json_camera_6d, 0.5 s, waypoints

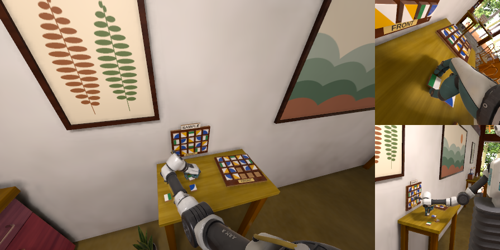R 26 336 820, 0 86 51, 92 -20 34, 43, tips 15 18 124, 24 76 125, 6 76 125, -10 40 66, -21 39 59. Base. Camera 730, 0 -86 -52
{"arm": {"position": [0.026, 0.336, 0.820], "rotation": [-0.392, -0.471, 0.790, 0.920, -0.202, 0.337], "gripper": 0.043, "thumb": [0.015, 0.018, 0.124], "index": [0.024, 0.076, 0.125], "middle": [0.006, 0.076, 0.125], "ring": [-0.010, 0.040, 0.066], "little": [-0.021, 0.039, 0.059]}, "base": [0.000, 0.000, 0.000]}

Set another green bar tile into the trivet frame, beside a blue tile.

{"arm": {"position": [0.026, 0.340, 0.822], "rotation": [-0.402, -0.472, 0.785, 0.916, -0.206, 0.345], "gripper": 0.020, "thumb": [0.016, 0.030, 0.123], "index": [0.023, 0.070, 0.125], "middle": [0.006, 0.070, 0.125], "ring": [-0.010, 0.040, 0.064], "little": [-0.021, 0.039, 0.058]}, "base": [0.000, 0.000, 0.000]}
